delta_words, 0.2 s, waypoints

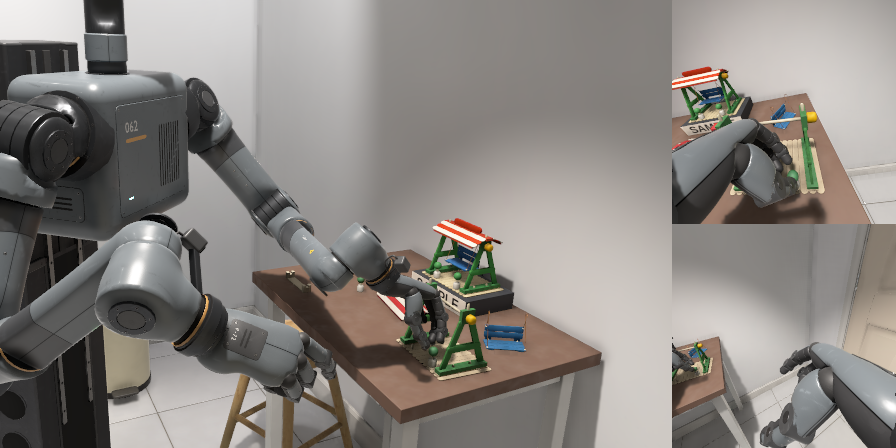R -36 387 664, 21 77 61, 95 0 -32, 50, tips 17 1 124, 28 92 125, 6 44 75, -13 40 67. L 197 523 1036, 29 91 -30, -72 0 -70, 16, tips 17 -31 124, 25 -64 124, 6 -63 125, -13 -40 67. Base. Camera 579, 1 29 96, 100 -5 0

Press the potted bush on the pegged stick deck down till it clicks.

R right 0 open 1t500500499i500501500m500500500r500500500 L right 0 tipaway 0 close 8t500495500i500504500m500505500r500500500 B500500500
